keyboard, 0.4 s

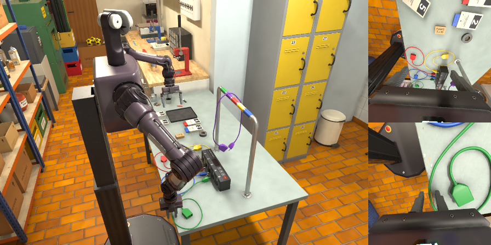R -97 1101 866, 0 100 0, 99 0 17, 28. L -103 806 1529, 11 93 -35, 95 0 30, 110. Base. Camera 1873, -2 53 85, 100 3 0

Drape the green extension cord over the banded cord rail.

R> x28
